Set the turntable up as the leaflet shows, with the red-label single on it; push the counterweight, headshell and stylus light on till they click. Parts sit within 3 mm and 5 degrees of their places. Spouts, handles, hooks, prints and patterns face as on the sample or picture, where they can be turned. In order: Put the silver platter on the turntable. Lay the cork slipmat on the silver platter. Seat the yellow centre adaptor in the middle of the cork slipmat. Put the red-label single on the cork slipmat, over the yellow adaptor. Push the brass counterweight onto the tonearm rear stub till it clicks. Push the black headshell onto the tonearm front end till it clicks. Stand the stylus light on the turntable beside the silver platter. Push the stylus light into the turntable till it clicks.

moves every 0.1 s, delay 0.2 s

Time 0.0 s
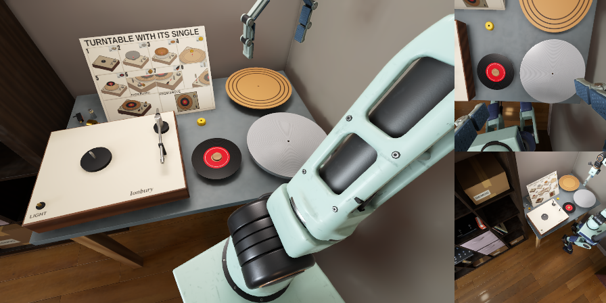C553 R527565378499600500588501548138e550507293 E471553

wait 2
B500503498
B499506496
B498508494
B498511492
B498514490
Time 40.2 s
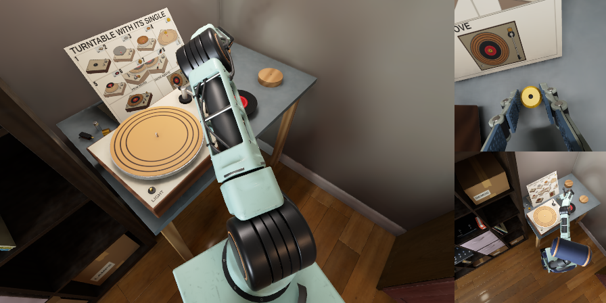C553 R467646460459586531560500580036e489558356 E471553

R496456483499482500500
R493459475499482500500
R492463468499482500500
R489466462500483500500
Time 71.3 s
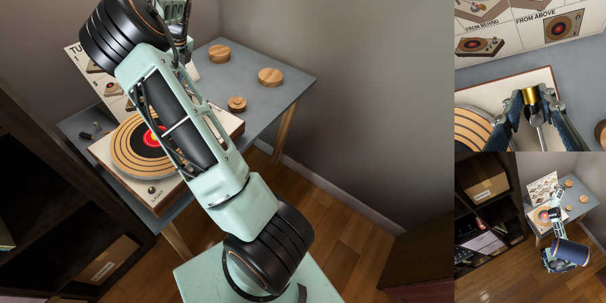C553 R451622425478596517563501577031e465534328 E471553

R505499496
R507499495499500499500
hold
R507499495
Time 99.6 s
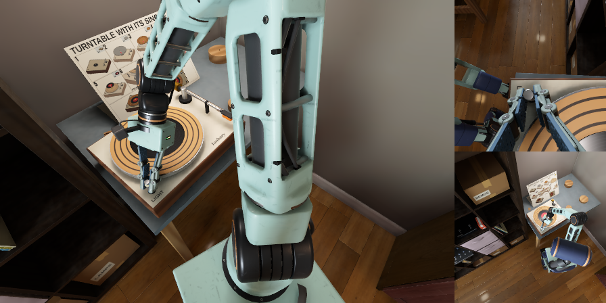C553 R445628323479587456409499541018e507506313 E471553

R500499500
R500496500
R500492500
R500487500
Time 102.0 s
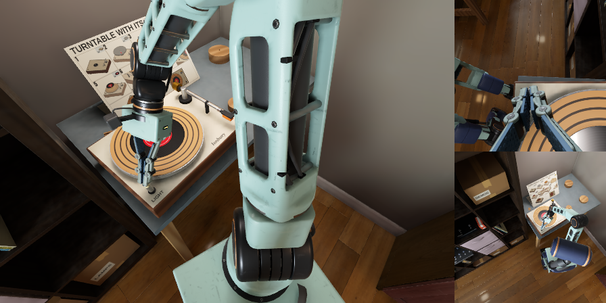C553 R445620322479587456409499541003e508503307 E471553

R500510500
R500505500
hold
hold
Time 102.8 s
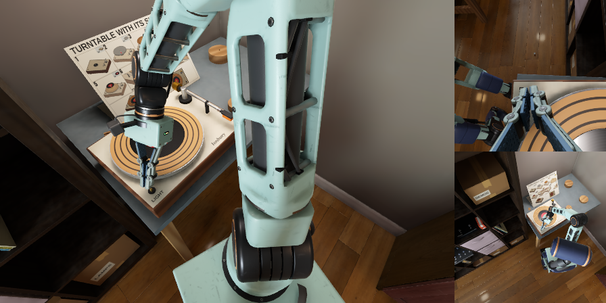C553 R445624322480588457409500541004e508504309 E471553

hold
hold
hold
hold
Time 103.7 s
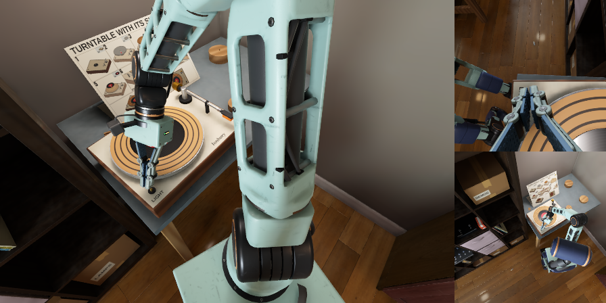C553 R446624323480588457409500542004e508504309 E471553

E598504
E623505
E643506
E658507
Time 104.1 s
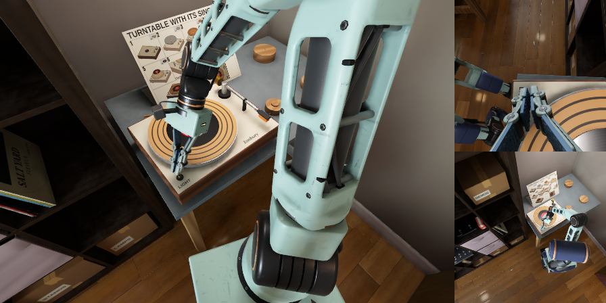C554 R476624335467588465427500568004e531504302 E489554

E667507
E671507
E667507
E657507
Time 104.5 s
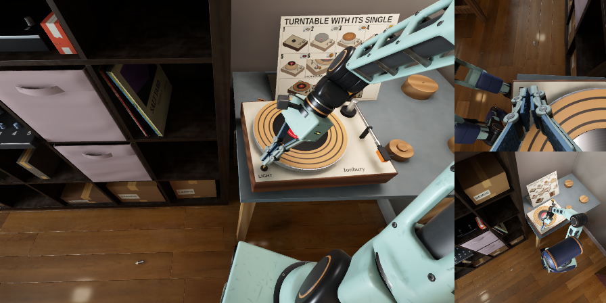C555 R545623326453588494486500599004e567504266 E529556

E641506
E620505
E595504
E565503
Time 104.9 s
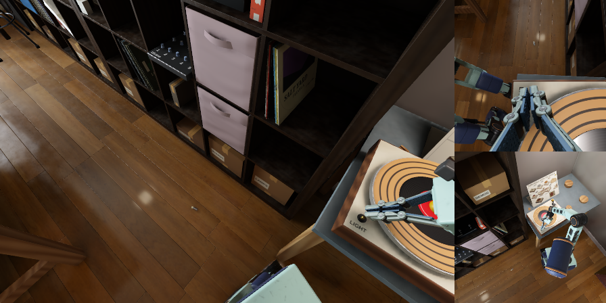C557 R592623277459588525551500586004e571503216 E567557

E537501
hold
hold
hold
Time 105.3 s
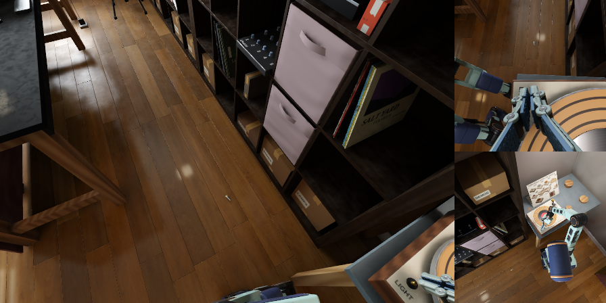C557 R600623249468588535573500568004e563503196 E583558

hold
hold
hold
R500494501500500500537
R499487502
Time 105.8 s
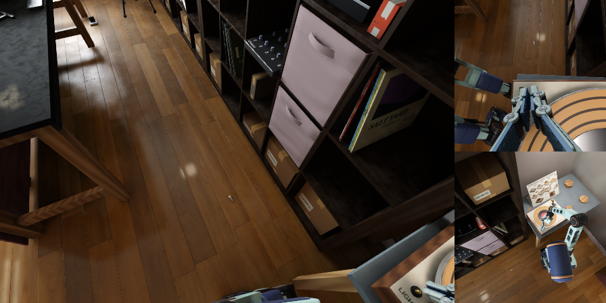C557 R600623248468588536574500567004e563503196 E584558

R495482508497501497500
R491483515493503495500
R485489524489504492500
R483495529486505490500
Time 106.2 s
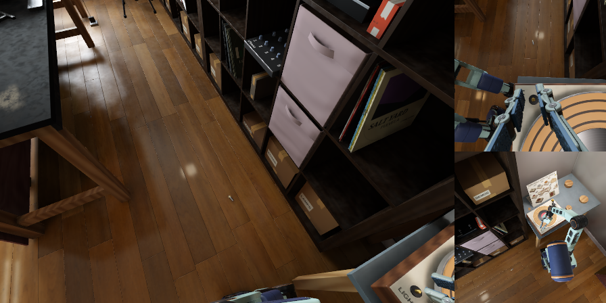C557 R598616251472591532575500566037e554500200 E584558

R480498532485506490500
R481499532486506490500
R481499532486506490500
R481498531486506490500
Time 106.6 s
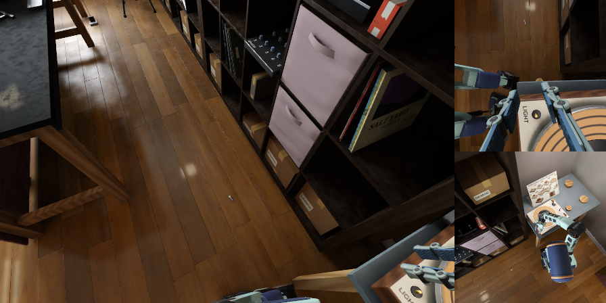C557 R590615265489599512581502559041e543497208 E584558

R481498531486506490500
R482499530487506490500
R486499525489506492500
R488499521491505493500
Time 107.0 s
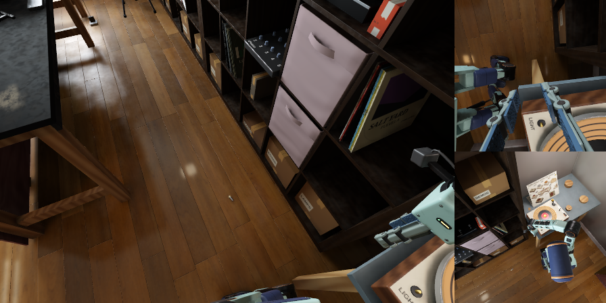C557 R582614278504600492585501552041e549499215 E584558

R491499515493503495500
R494500511495502496500
R496500507
R498500503499501499500
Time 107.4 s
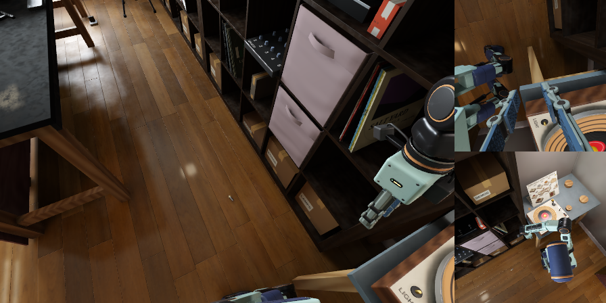C557 R578613285512597480588499547041e555502224 E584558

hold
hold
hold
R499500500 B499502500
B498505501
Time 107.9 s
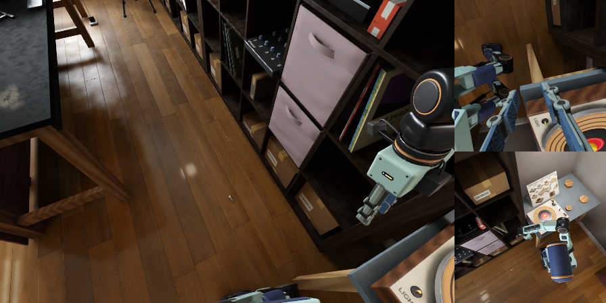C557 R577613286513597479589499547041e556503225 E584558

B497508502
B496511503
B494515504
R500500501 B493518505
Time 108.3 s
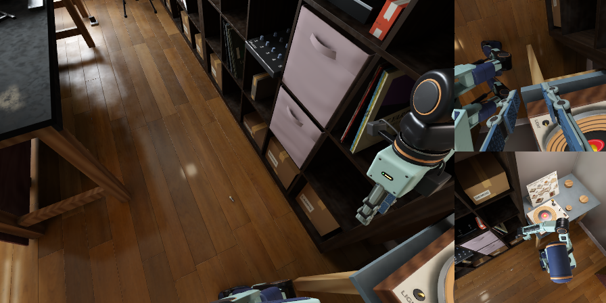C557 R577613286512597479588499547041e555503226 E584558

B491521506
B491523507
B490526507
B489528507
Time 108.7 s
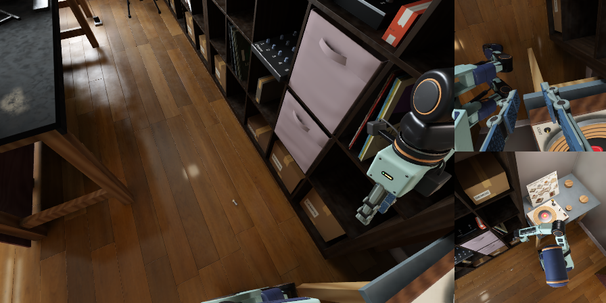C557 R577613286512597479588499547041e555503227 E584558

B487531508
B486533509
B486535510
B486535510
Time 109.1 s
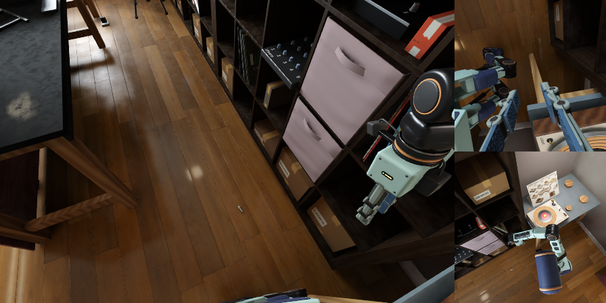C557 R577613286512597479588499547041e555503228 E584558

B485537510
B484538510
B484539511
B484539511
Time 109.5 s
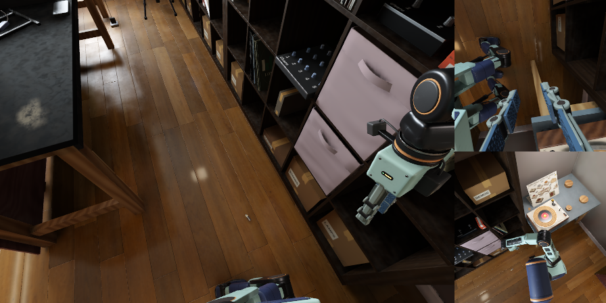C557 R577613286512597479588499547041e555503228 E584558

B484539511
B485539510
B485538510
B485538510
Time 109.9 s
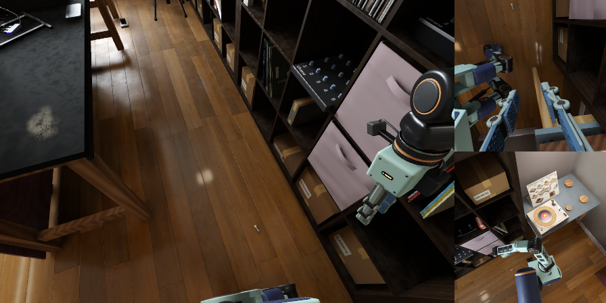C557 R577613286512597479588499547041e555503228 E584558

B485536510
B486535510
B486533509
B487531509
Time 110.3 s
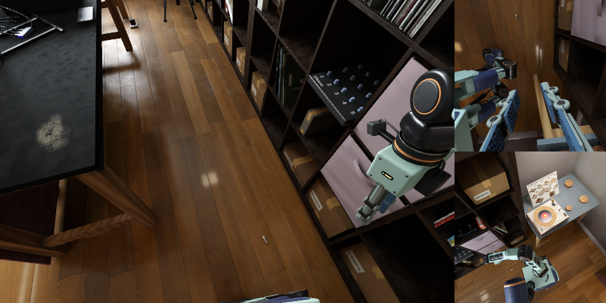C557 R577613286512597479588499547041e555503228 E584558

B488529508
B490527507
B491525506
B491522506
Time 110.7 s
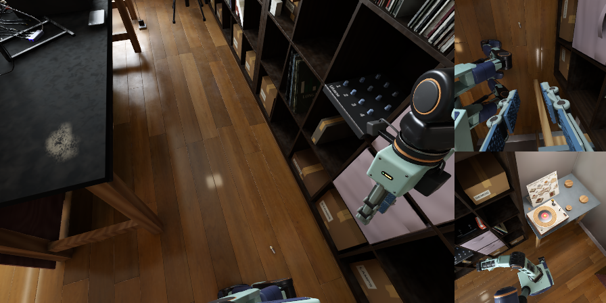C557 R577613286512597479588499547041e555503227 E584558

B492519506
B494515505
B495512503
B496509502
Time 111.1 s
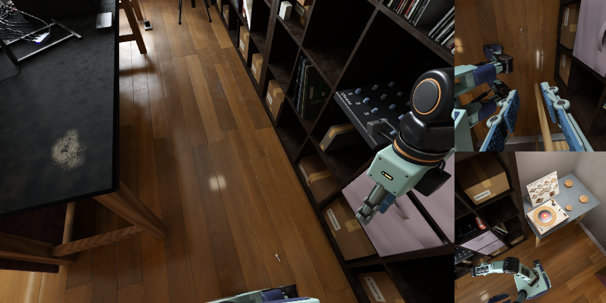C557 R577613286513597479588499547041e556503226 E584558

B498506502
B499503501
hold
hold
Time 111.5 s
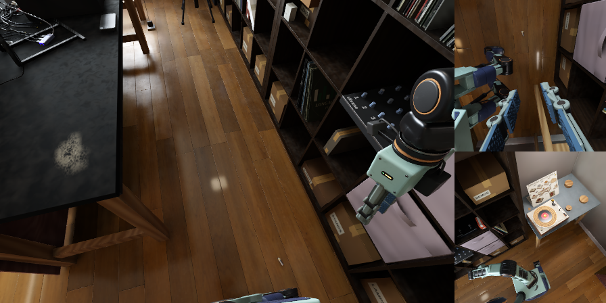C557 R577613286512597479588499547041e556503226 E584558

hold
hold
hold
R500501500
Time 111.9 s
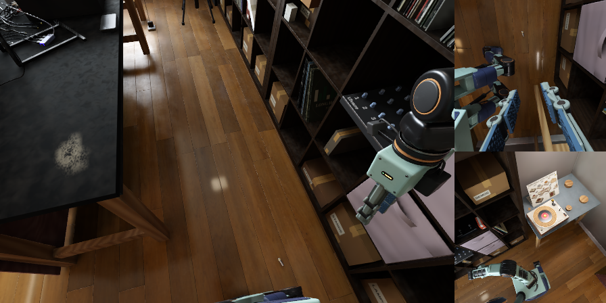C557 R577613286512597479588499547041e556503226 E584558

R500503500e500503500
R500507500e500507500
R500511500e500512500
R500515500e500516500
R500518500e500519500
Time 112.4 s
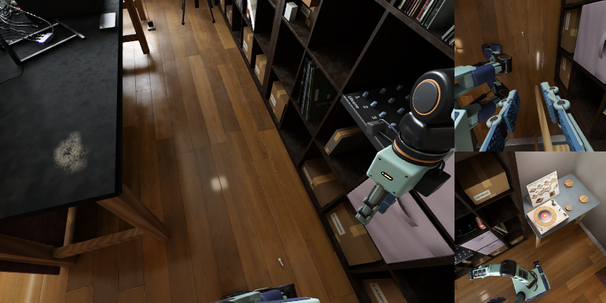C557 R577614286512597479588499547041e556503226 E584558

R500522500e500521501
R500525500e502522502
R500525500e502522501
R500522500e500521500
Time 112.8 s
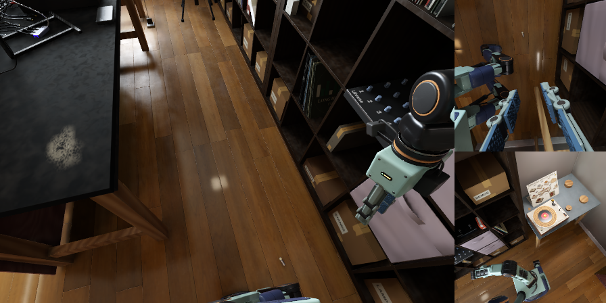C557 R577615286512597479589499547041e557503226 E584558

R500520500e499521500
R500521500e500521500
R500521500e500521500
R500520500e500520500
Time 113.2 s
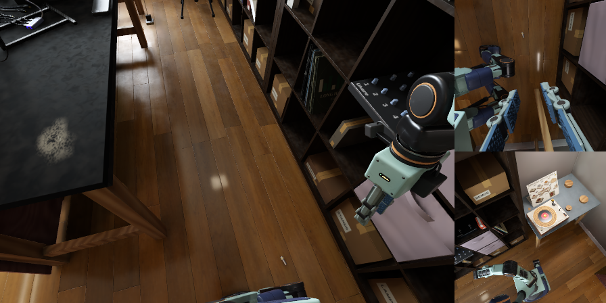C557 R577615286512597479588499547041e557503226 E584558

R500519500e499520500
R500520500e500520500
R500521500e500520500
R500520500e500520500
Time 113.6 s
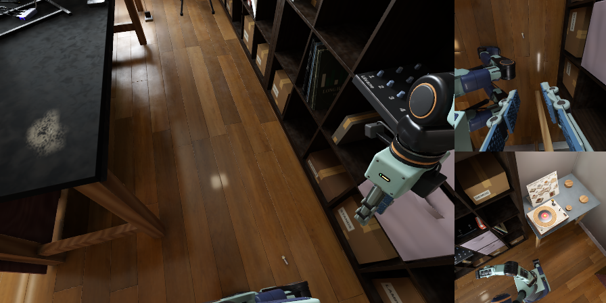C557 R577615286512597479588499547041e557503226 E584558

R500519500e499520499
R500520500e500521499
R500521500e500521500
R500521500e500521500
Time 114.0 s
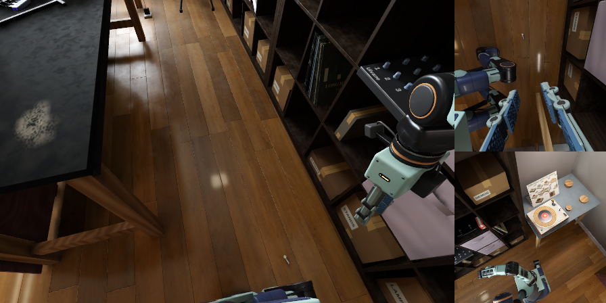C557 R577615286512597479588499547041e557503226 E584558

R500520500e500520500
R500519500e500520500
R500520500e500520500
R500521500e500520500
